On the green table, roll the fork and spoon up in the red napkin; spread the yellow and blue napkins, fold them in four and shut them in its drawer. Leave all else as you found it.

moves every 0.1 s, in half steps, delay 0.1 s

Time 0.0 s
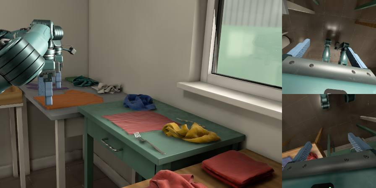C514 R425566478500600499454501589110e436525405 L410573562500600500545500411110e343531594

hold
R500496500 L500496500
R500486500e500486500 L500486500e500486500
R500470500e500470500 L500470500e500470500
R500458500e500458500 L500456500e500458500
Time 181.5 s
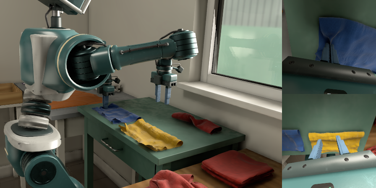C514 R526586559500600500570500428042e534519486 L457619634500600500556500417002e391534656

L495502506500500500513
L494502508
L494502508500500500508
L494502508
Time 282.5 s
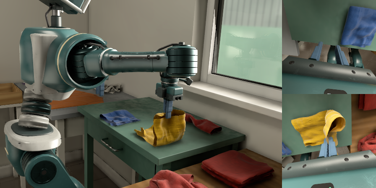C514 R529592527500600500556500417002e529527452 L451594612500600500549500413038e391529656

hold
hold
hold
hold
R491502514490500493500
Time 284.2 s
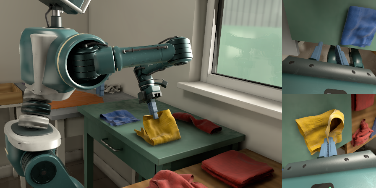C514 R518602545530584455547446430002e532526507 L451594612500600500549500413038e391529656

R488526521477500483500
R490524517480500486500e472512566
R491522514484500491500e467496562
R492520512488500492500e469500552
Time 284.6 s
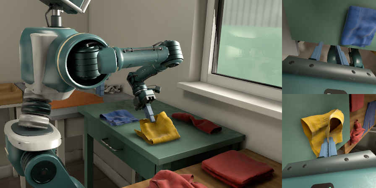C514 R516607549538573444541432439002e525529522 L451594612500600500549500413038e391528656

R493520510488500492500e478520538
R496518509486500491500e481526531
R497516505487498490500e479520530
R499510502
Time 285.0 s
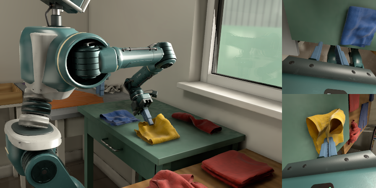C514 R515611551542565437537424446002e520533530 L451594612500600500549500413038e391529656

hold
R500500500
hold
hold
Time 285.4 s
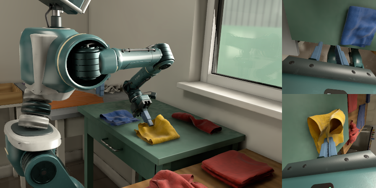C514 R515611551543564437536423447002e520534530 L451594612500600500549500413038e391529656

hold
R498506504
R498512508
R498514510
R498512508
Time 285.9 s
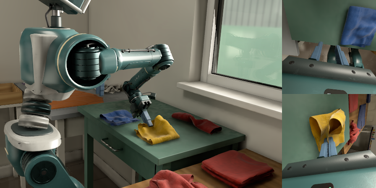C514 R514613552543564437536424447002e519535532 L451594612500600500549500413038e391529656

R497508505
R499504502
hold
hold
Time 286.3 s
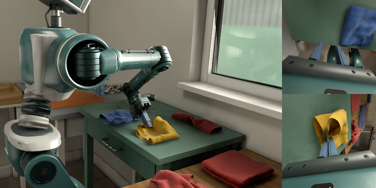C514 R514614553543564437536424447002e519536532 L451594612500600500549500413038e391529656

R503494497500500500518
R505488494
R505488494
hold
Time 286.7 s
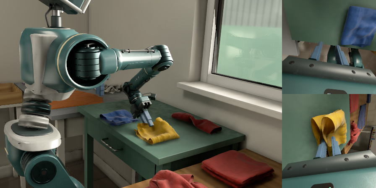C514 R515612552543565437536424447020e519535531 L451594612500600500549500413038e391529656

hold
R499500502
R495500506
R490498513
R486496520
